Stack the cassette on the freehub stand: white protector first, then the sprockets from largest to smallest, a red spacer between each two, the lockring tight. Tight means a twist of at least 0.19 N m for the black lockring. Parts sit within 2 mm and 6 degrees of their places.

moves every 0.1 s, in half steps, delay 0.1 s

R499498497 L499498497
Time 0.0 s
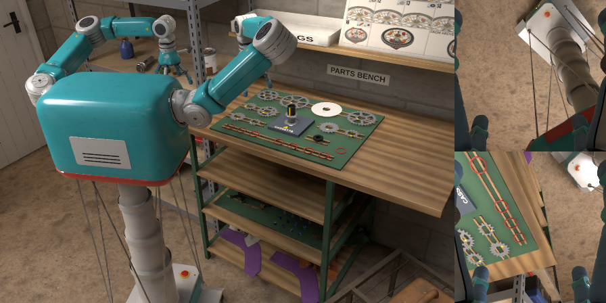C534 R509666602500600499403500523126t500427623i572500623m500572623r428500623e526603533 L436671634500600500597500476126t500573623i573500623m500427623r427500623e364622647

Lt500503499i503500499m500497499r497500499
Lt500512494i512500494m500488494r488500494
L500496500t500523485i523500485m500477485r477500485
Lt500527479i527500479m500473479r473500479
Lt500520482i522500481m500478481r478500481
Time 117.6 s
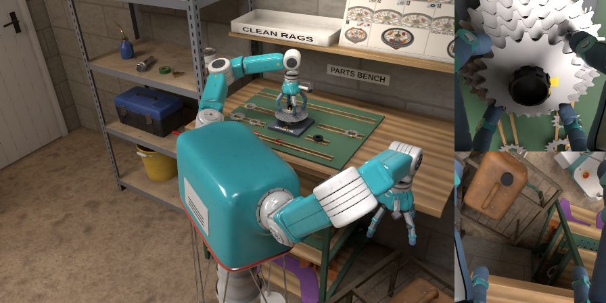C534 R596709462499600500456500590126t500427623i572500623m500572623r428500623e549639410 L553719654500600499509499400085t500549623i549500623m500451623r452500623e481677660

L500494500t500505500i504500500m500496500r496500500
L500490500i505500500m500496500r495500500
L498484499
L498480499
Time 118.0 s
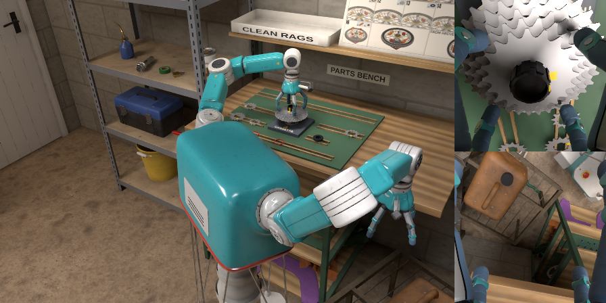C534 R596709462499600500456500590126t500427623i572500623m500572623r428500623e549639410 L553718654500600499509499400093t500554623i552500623m500447624r448500624e482676660

L498484499
hold
hold
hold
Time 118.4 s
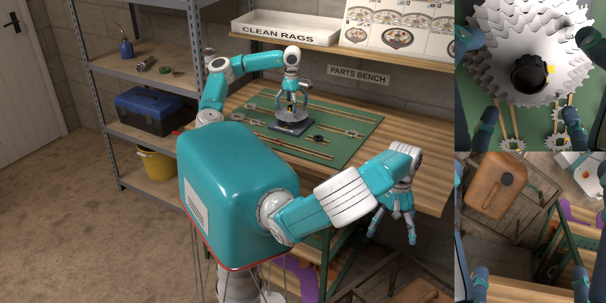C534 R596709462499600500456500590126t500427623i572500623m500572623r428500623e549639410 L553715654500600499509499400095t500554623i554500623m500446623r446500624e482676660

L500482500t500489500i492500500m500508500r507500500
L496466494t500485500i488500500m500511500r511500500
L484464468500498500500i488500500m500511500r511500500
L472472442t500494500i488500500m500511500r511500500
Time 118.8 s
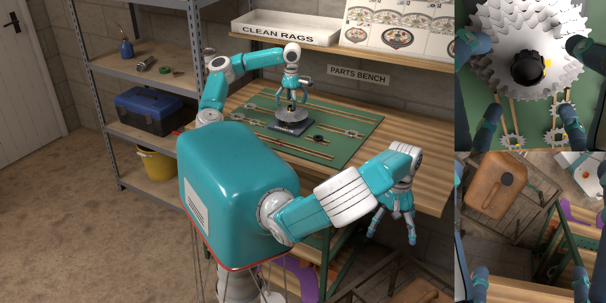C534 R596709462499600500456500590126t500427623i572500623m500572623r428500623e549639410 L552711653500600499509499400076t500543623i547500623m500454623r453500624e482675659

L462484422501496498500t500497500i488500500m500512500r512500500
L457496413502494501500t500496500i490500500m500511500r511500500
L456510410502494501500t500495500i495500500m500506500r506500500
L459524414500494500500t500495500i496500500m500504500r504500500
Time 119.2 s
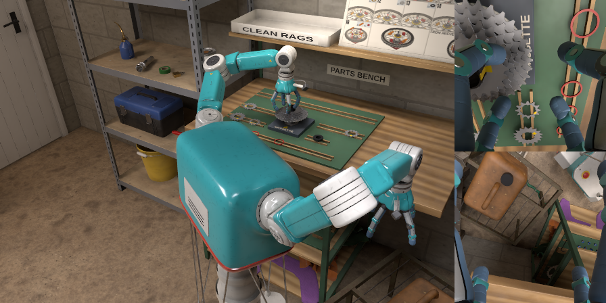C534 R596709462499600500456500590126t500427623i572500623m500572623r428500623e549639410 L544709636500600500512500401058t500538623i534500623m500466624r465500624e478672659

L462542422t500495500
L468556433500496500500t500496499i493500498m500507498r507500498
L481572460t500498500i499500500m500501500r501500500e500514504
L494580486m500499500
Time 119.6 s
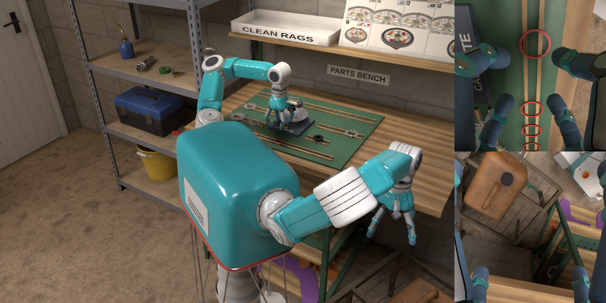C534 R596709462499600500456500590126t500427623i572500623m500572623r428500623e549639410 L537720620501600501515501401048t500532623i530500623m500470623r470500623e476673660

L496566498
L498544499r499500500
L500520500i501500500
L500504500
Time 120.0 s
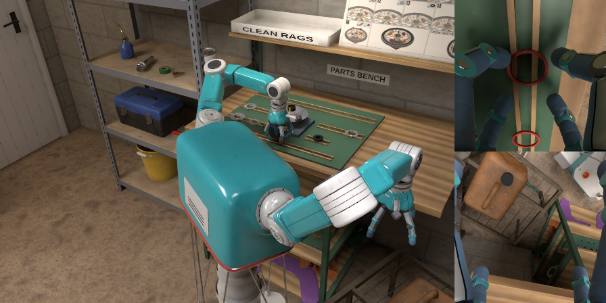C534 R596709462499600500456500590126t500427623i572500623m500572623r428500623e549639410 L536733620500600501516501401050t500532623i531500623m500469623r469500623e477678661

hold
hold
L501508503t500501500i502500500m500498500r498500500
L502520505
L500524504
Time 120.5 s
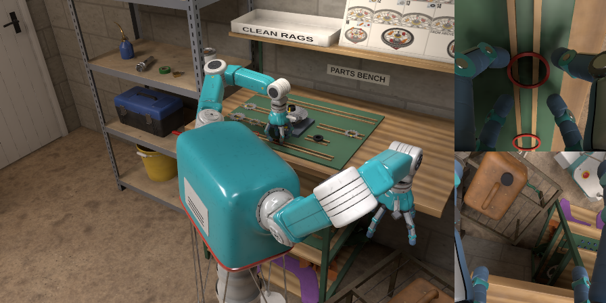C534 R596709462499600500456500590126t500427623i572500623m500572623r428500623e549639410 L537734620501600501516501401050t500532623i532500623m500468623r468500623e477678661

L499522502
L498512499
hold
hold
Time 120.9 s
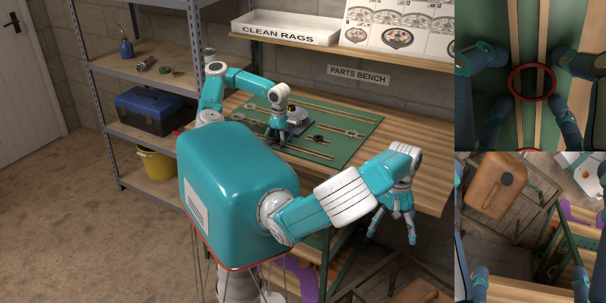C534 R596709462499600500456500590126t500427623i572500623m500572623r428500623e549639410 L537738620501600501516501401053t500533623i533500623m500467623r467500623e477680661

L500496500t500495500i495500500m500505500r505500500
L500492500
Lt500495500i495500500m500505500r505500500
Lt500495500i495500500m500505500r505500500
Lt500495500i495500500m500505500r505500500
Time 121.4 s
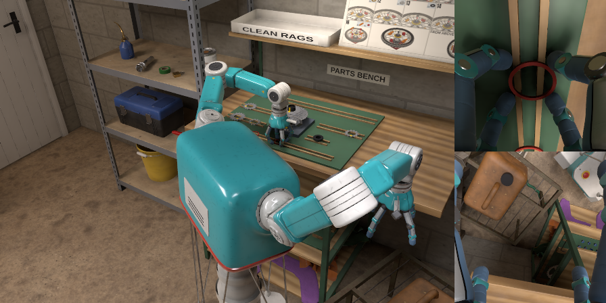C534 R596709462499600500456500590126t500427623i572500623m500572623r428500623e549639410 L537738620500600501516501401043t500528623i529500623m500471623r471500623e477680661

Lt500495500i495500500m500505500r505500500
Lt500499500i501500500m500500499r505500500
Lt500497499i496500499m500504499r503500499
hold
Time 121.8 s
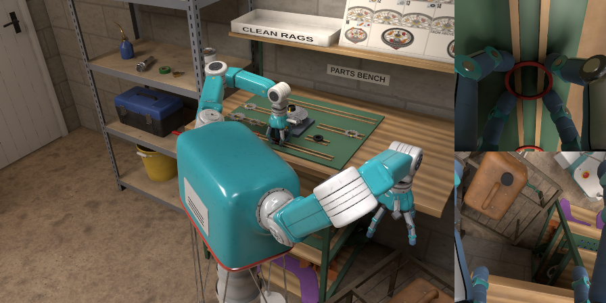C534 R596709462499600500456500590126t500427623i572500623m500572623r428500623e549639410 L537737621501600501516501401039t500525624i527500624m500472623r475500624e477680661

L498496499
L498482499
L501464503
L507442517
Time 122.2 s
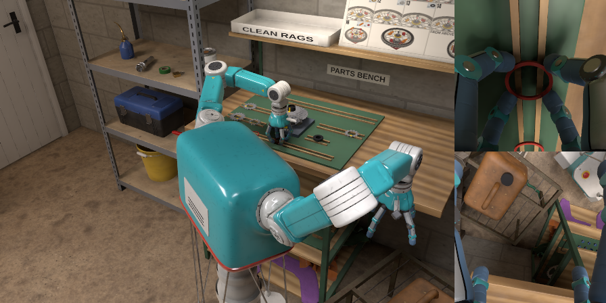C534 R596709462499600500456500590126t500427623i572500623m500572623r428500623e549639410 L537735621501600501516501401038t500525623i526500623m500473624r475500623e477679661

L518426533
L525422550
L531424561
L536436573499500502500
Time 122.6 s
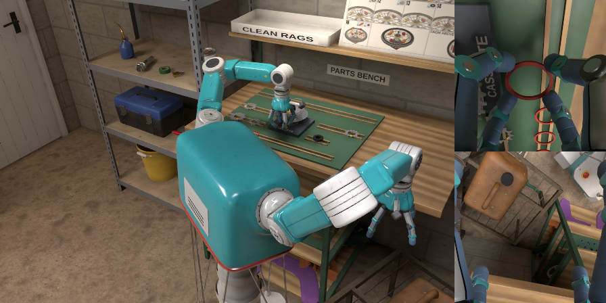C534 R596709462499600500456500590126t500427623i572500623m500572623r428500623e549639410 L541720629501600501516501401038t500525623i526500623m500473624r475500623e476675660

L540450579e518488495
L543470582
L539486581
L528500562
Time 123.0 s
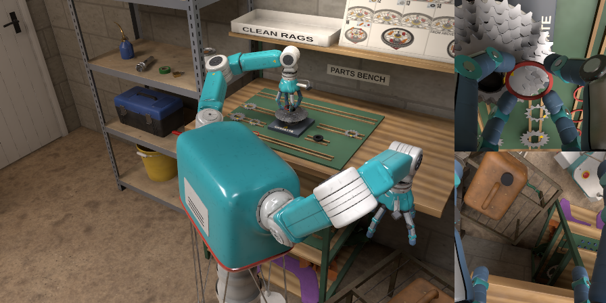C534 R596709462499600500456500590126t500427623i572500623m500572623r428500623e549639410 L550711646500600500516500401038t500525623i526500623m500473624r475500623e480673659

L517508539
L507508517
L503502504
hold
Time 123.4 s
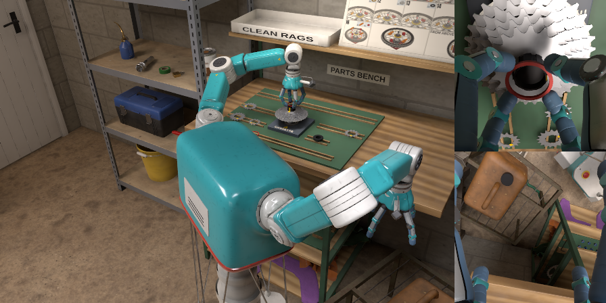C534 R596709462499600500456500590126t500427623i572500623m500572623r428500623e549639410 L554713654499600500515500401038t500525623i526500623m500473624r475500623e483675659

hold
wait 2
L496504500
L493510501
L493510501
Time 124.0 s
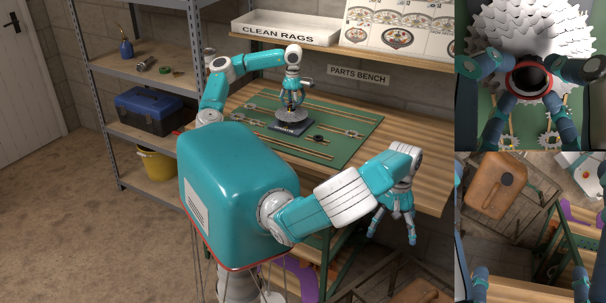C534 R596709462499600500456500590126t500427623i572500623m500572623r428500623e549639410 L554714653500600500516500401038t500525623i526500623m500473624r475500623e483675659

L496510500
L498512499
L498514499
hold
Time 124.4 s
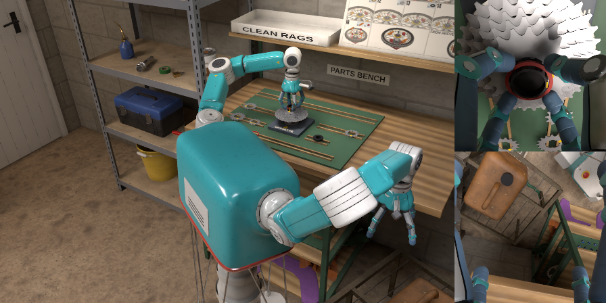C534 R596709462499600500456500590126t500427623i572500623m500572623r428500623e549639410 L553717654500600500516500401038t500525623i526500623m500473624r475500623e482676660

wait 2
Lt500499500i498500500m500502500r501500500
L500496500t500501500i499500500m500501500r500500501
L501494498t500502500i502500500m500498500r498500500
L501492498t500503500i503500500m500497500r497500500
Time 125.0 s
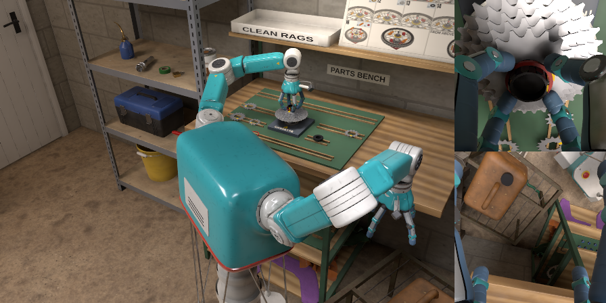C534 R596709462499600500456500590126t500427623i572500623m500572623r428500623e549639410 L553717654500600500516500401038t500525624i526500624m500473624r474500624e482676660

L498480499t500504500i504500500m500496500r496500500
L493468501t500508500i508500500m500493500r492500500
L470462512t500515499i515500499m500486499r485500499
L441468525t500518499i517500499m500483499r482500499
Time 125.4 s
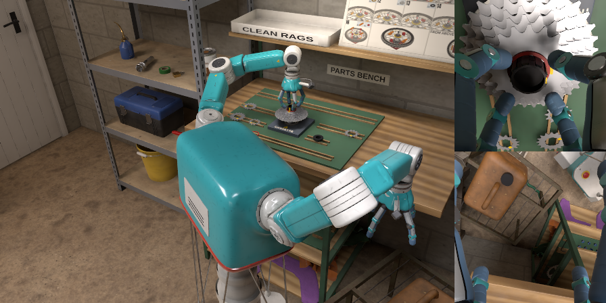C534 R596709462499600500456500590126t500427623i572500623m500572623r428500623e549639410 L553714654500600500516500401048t500530624i531500624m500469624r470500624e482675659

L419482534
L406498539r492500500
L405516541t500502500i503500500m500497500
L408530538
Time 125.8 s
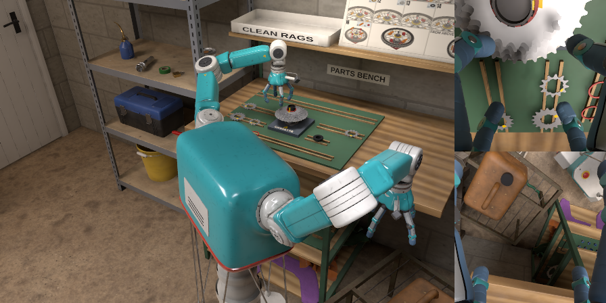C534 R596709462499600500456500590126t500427623i572500623m500572623r428500623e549639410 L537710661500600500516500401080t500547623i546500623m500454623r454500623e466673660

L411542537500500500500
L414546536
L416548535
L416548535
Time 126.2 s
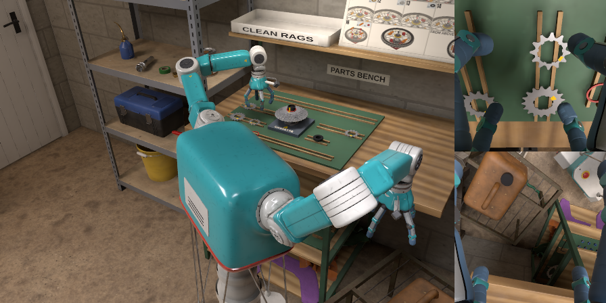C534 R596709462499600500456500590126t500427623i572500623m500572623r428500623e549639410 L518719669500600500516500401082t500548623i547500623m500452623r453500623e447672655

L419546534
L423542532501500498500
L440534524
L459522516
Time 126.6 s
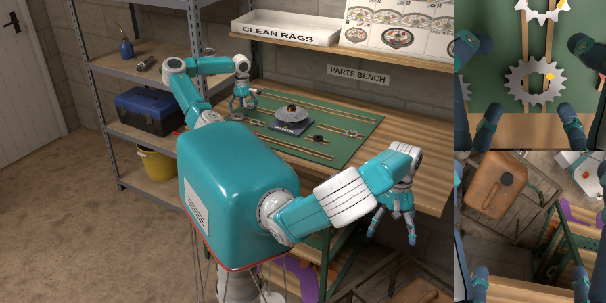C534 R596709462499600500456500590126t500427623i572500623m500572623r428500623e549639410 L501730677500600500515500401082t500548623i547500623m500452623r453500623e434668648

L480510508
hold
hold
hold
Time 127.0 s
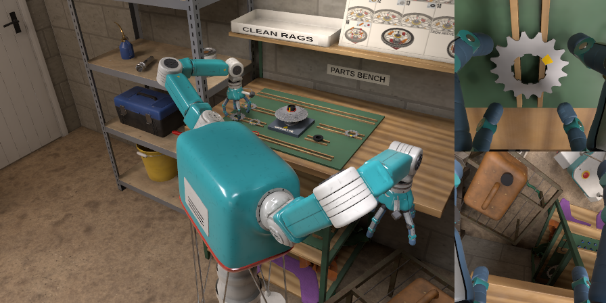C534 R596709462499600500456500590126t500427623i572500623m500572623r428500623e549639410 L495733679501600501515501401082t500548623i547500623m500452623r453500623e431667646

hold
hold
L500498500
hold
L500498500
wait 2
L500508500
L500520500
L500526500
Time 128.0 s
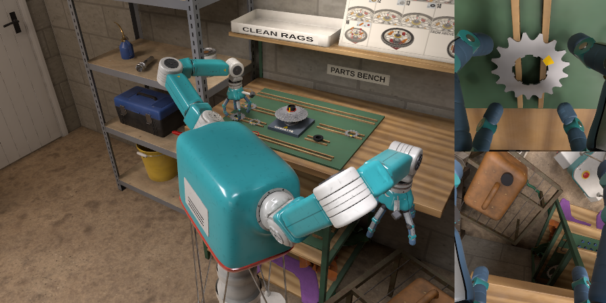C534 R596709462499600500456500590126t500427623i572500623m500572623r428500623e549639410 L495734679501600501515501401082t500548623i547500623m500452623r453500623e432667647

L500522500
L500512500
hold
hold
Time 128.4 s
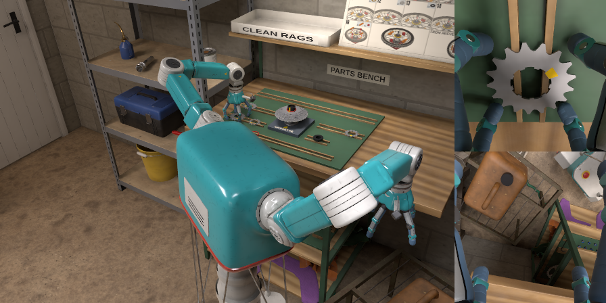C534 R596709462499600500456500590126t500427623i572500623m500572623r428500623e549639410 L496738680501600501515501401082t500548623i547500623m500452623r452500623e432668647

L498498499t500495500i496500500m500504500r504500500
Lt500494500i495500500m500505500r505500500
L500496500i495500500m500505500r505500500
Lt500495500i495500500m500505500r505500500
Lt500495500i495500500m500505500r505500500
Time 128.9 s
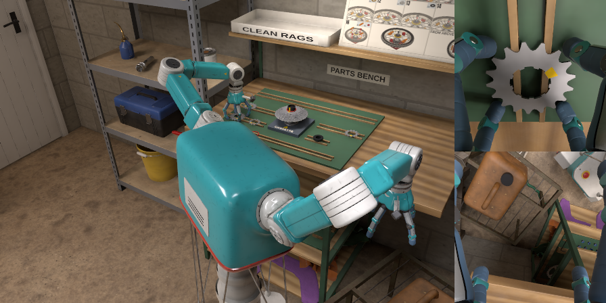C534 R596709462499600500456500590126t500427623i572500623m500572623r428500623e549639410 L496738680501600501515501401073t500543623i544500623m500456623r456500623e432668647

L501494498t500499500i499500500m500501500r501500500
L502482496t500499500i497500500m500503500r503500500
L509466495
L533456487498508499500
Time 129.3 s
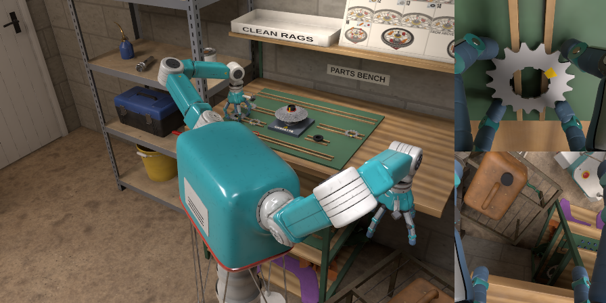C534 R596709462499600500456500590126t500427623i572500623m500572623r428500623e549639410 L496737679501600501515501401071t500542623i543500623m500457623r457500623e432667647

L559450475496518498500
L576450467496524498500
L582448464495524497500
L583448462495524497500
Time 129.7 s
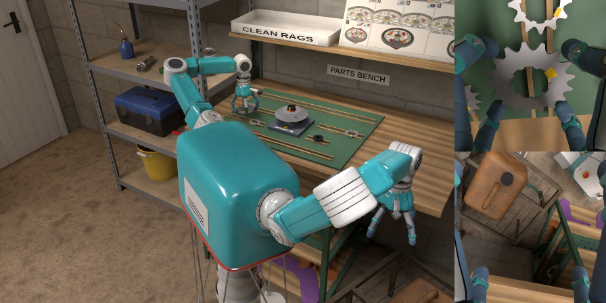C534 R596709462499600500456500590126t500427623i572500623m500572623r428500623e549639410 L507727674502600499504499400071t500542623i542500623m500457623r457500623e438669651

L583448462495524497500e570512529
L584450463495526497500
L587450462495526496500
L587462462495526496500
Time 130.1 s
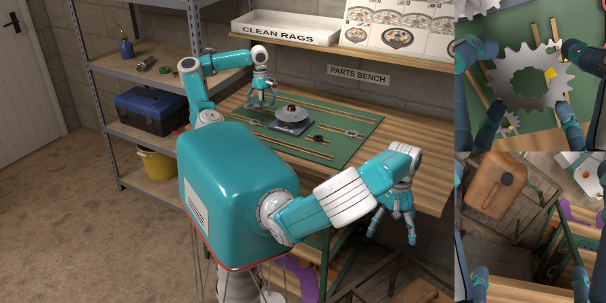C534 R596709462499600500456500590126t500427623i572500623m500572623r428500623e549639410 L525716666503600494486495401071t500542623i542500623m500457623r457500623e453672657

L588472460495526496500
L588484460495526496500
L583496462498524495500
L559508473498518495500
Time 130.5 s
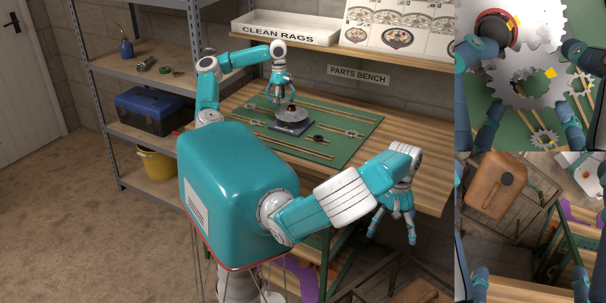C534 R596709462499600500456500590126t500427623i572500623m500572623r428500623e549639410 L544710657504599490466492406071t500542623i542500623m500457623r457500623e472674660

L535516483497510496500
L512514493
hold
hold
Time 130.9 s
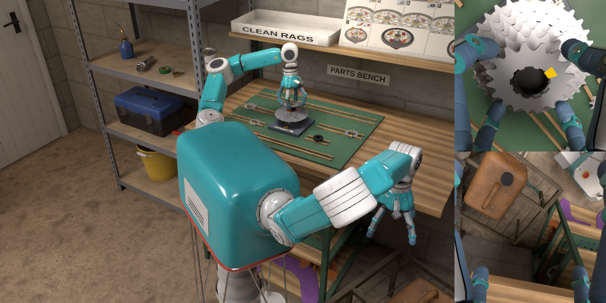C534 R596709462499600500456500590126t500427623i572500623m500572623r428500623e549639410 L554713653505599488458491410071t500542623i542500623m500457623r457500623e480676660

hold
L500498500
hold
L496502503
L495504506
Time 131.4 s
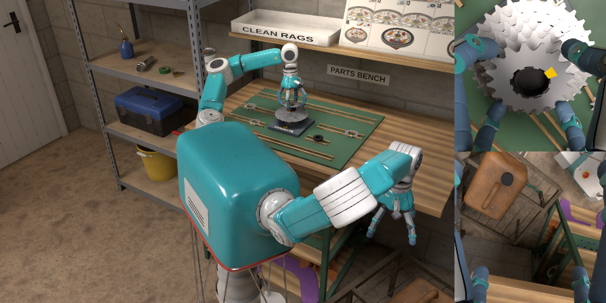C534 R596709462499600500456500590126t500427623i572500623m500572623r428500623e549639410 L554713653505599488458491410071t500542623i542500623m500457623r457500623e480677660

L496504505
L496504503
L497504501
L498502499
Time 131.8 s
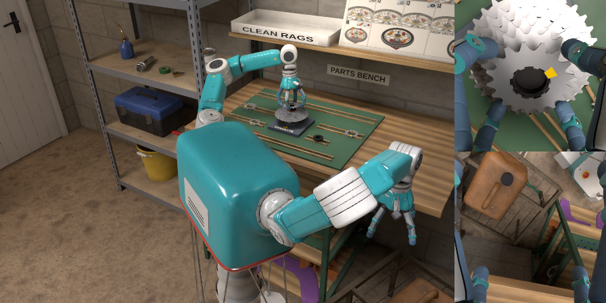C534 R596709462499600500456500590126t500427623i572500623m500572623r428500623e549639410 L553715654505599488458491410071t500542623i542500623m500457623r457500623e479677660

L499500497
L500498496502500501500
L502498496504500502500
L502498496505500503500
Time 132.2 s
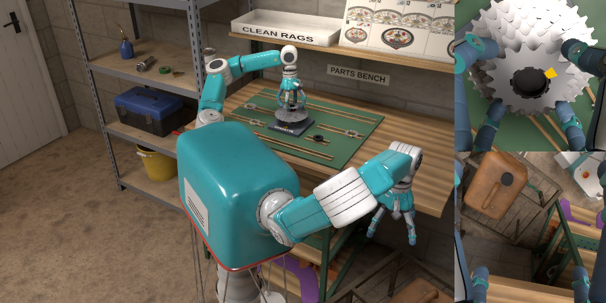C534 R596709462499600500456500590126t500427623i572500623m500572623r428500623e549639410 L553715654505599489458492410071t500542623i542500623m500457623r457500623e479677660

L500498496509500504500i498500500
L499498497512500503500
L501498498512500503500
L500498500509500504500
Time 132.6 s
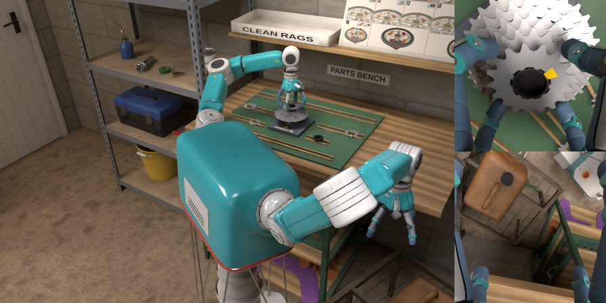C534 R596709462499600500456500590126t500427623i572500623m500572623r428500623e549639410 L553716654502600496458497409071t500542623i542500623m500457623r456500623e481677660

L498500499505500503500
hold
hold
L500496500
L500498500
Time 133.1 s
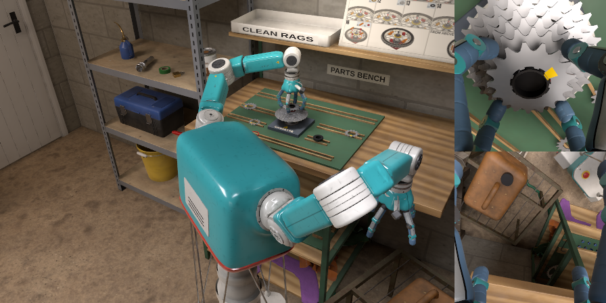C534 R596709462499600500456500590126t500427623i572500623m500572623r428500623e549639410 L553716654501600499458500409071t500542623i542500623m500457623r457500623e482677660

L498502499
L498508499
Le498494499
hold
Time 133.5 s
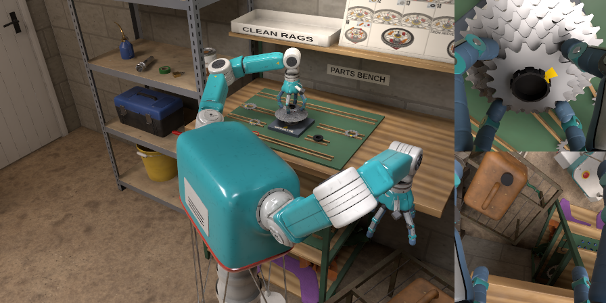C534 R596709462499600500456500590126t500427623i572500623m500572623r428500623e549639410 L553718654501600499458500409071t500542623i542500623m500457623r457500623e482677660

hold
L498498499
Li499500500m500502500r502500500
Lt500499500m500501500r501500500
L500496500t500501500i501500500m500499500r499500500
Lt500503500i502500500m500498500r498500500
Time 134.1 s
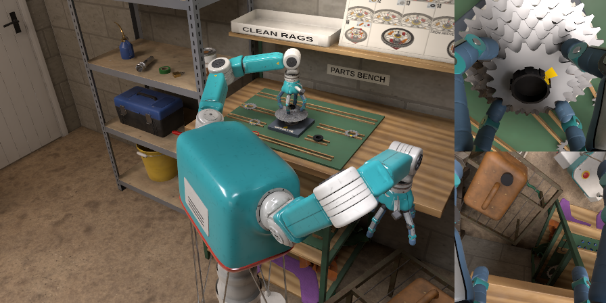C534 R596709462499600500456500590126t500427623i572500623m500572623r428500623e549639410 L553718654501600499458500409072t500542623i542500623m500457624r456500624e481676660

L498494499t500504500i504500500m500496500r496500500
L498492499t500505500i505500500m500495500r495500500
L498490499t500504500i505500500r497500500
L500484500
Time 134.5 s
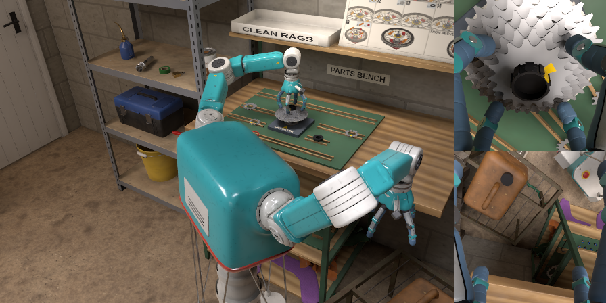C534 R596709462499600500456500590126t500427623i572500623m500572623r428500623e549639410 L553717654501600499458500409080t500547623i546500623m500453624r452500624e481676660

L500480500
L498486499
hold
L498496499
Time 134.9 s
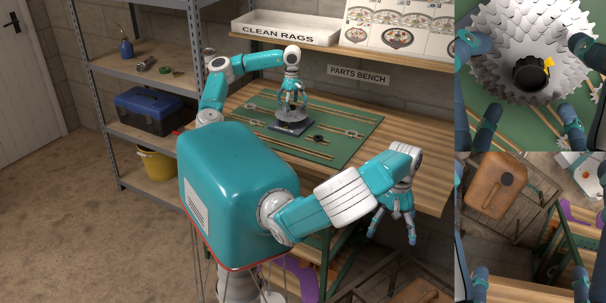C534 R596709462499600500456500590126t500427623i572500623m500572623r428500623e549639410 L553714654501600499458500409083t500548623i549500623m500452624r452500624e482675659

hold
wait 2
L493486497t500491500i492500500m500508500r508500500
L483474494502496501500t500488500i489500500m500511500r511500500
L459478485502484501500t500488500i488500500m500511500r511500500
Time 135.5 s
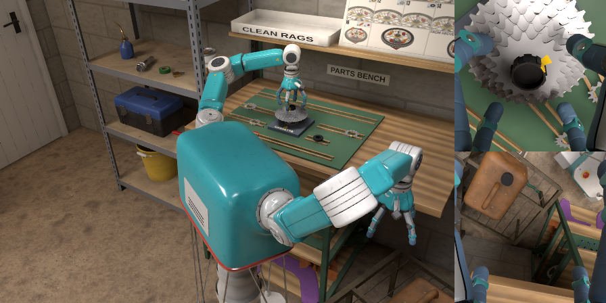C534 R596709462499600500456500590126t500427623i572500623m500572623r428500623e549639410 L552712653501600499459500409075t500544623i545500624m500455624r455500624e481675659

L438490477500472500500i489500500m500511500r511500500
L424498473500468500500t500493499i490500498m500511498r511500498
L423502472500468500500t500497500i497500500m500503500r503500500
L423514470500470500500t500494499i492500498m500508498r508500498
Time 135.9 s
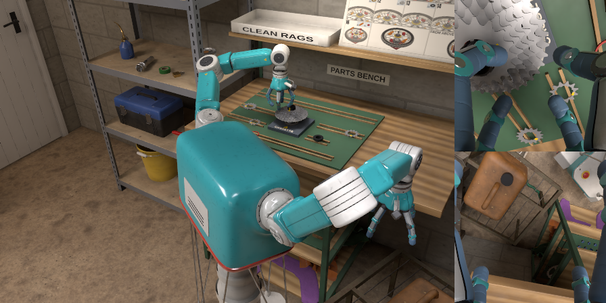C534 R596709462499600500456500590126t500427623i572500623m500572623r428500623e549639410 L539711649501600501478501403051t500533623i532500623m500468623r468500623e470672660

L423530470499472502500t500487496i482500494m500518494r518500494
L425546471499474502500t500500501i500500501m500500501r499500500
L431556473500474500500t500504501i505500502m500494502r494500502
L440562478500474500500m500490503
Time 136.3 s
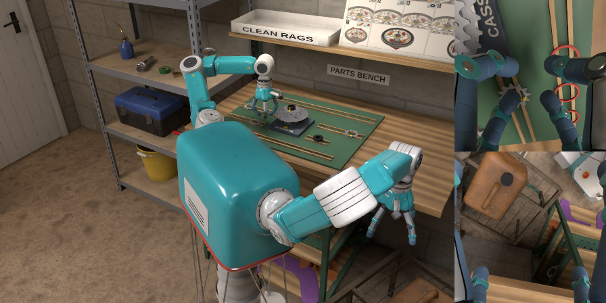C534 R596709462499600500456500590126t500427623i572500623m500572623r428500623e549639410 L523719643500600501498501400037t500527622i525500621m500476622r476500621e454671657

L451562483500476500500
L464550487500482500500i502500500
L477534491500488500500
L489516495
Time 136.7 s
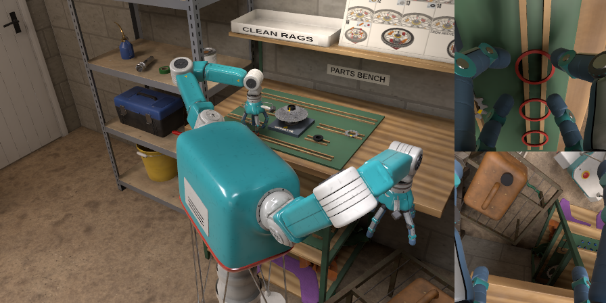C534 R596709462499600500456500590126t500427623i572500623m500572623r428500623e549639410 L513732639500600501514501401049t500531623i531500623m500469623r468500623e443671654

hold
hold
hold
L500510500
L498520499
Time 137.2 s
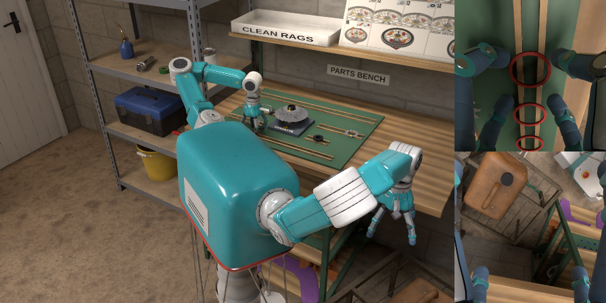C534 R596709462499600500456500590126t500427623i572500623m500572623r428500623e549639410 L512733639500600501516501401049t500532623i531500623m500468623r468500623e442671653

L497524501
L499522502
L500512500
hold
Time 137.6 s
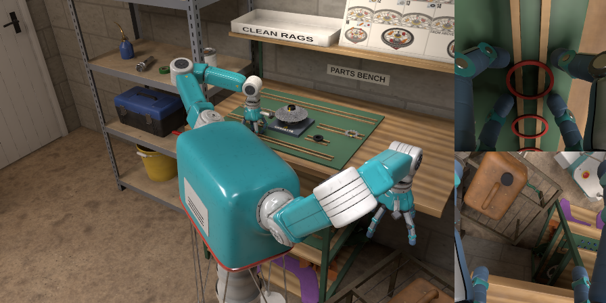C534 R596709462499600500456500590126t500427623i572500623m500572623r428500623e549639410 L512738639500600501515501401049t500532623i532500623m500468623r468500623e443671654

hold
L500498500t500496500i496500500m500505500r505500500
L500494500
Lt500496500i496500500m500505500r505500500
L498494499t500496500i496500500m500505500r505500500
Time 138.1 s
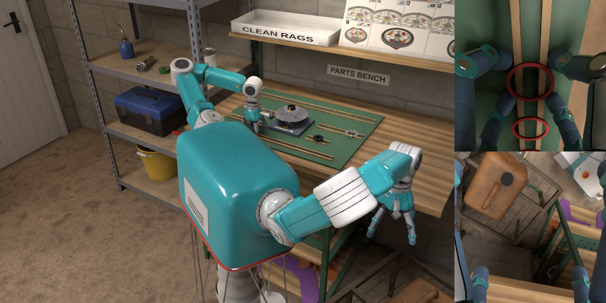C534 R596709462499600500456500590126t500427623i572500623m500572623r428500623e549639410 L512738639500600501515501401043t500528623i529500623m500472623r472500623e443671654

Lt500496500i496500500m500505500r505500500
L500494500t500495500i496500500m500501500r506500500
L504480502t500499499i497500499m500504498r503500498
L510460503r503500498
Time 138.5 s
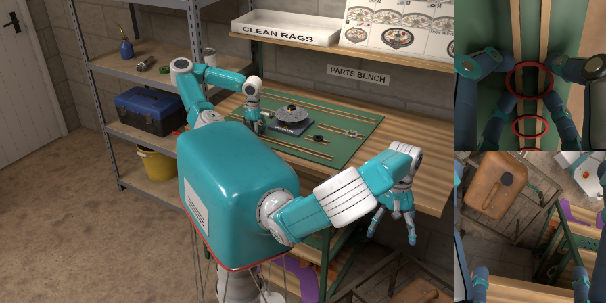C534 R596709462499600500456500590126t500427623i572500623m500572623r428500623e549639410 L512737639500600501515501401038t500525623i526500623m500473624r475500624e442671654

L531442510
L555432520i498500499m500503499r502500499
L572428526e571504523
L580430527e581502521
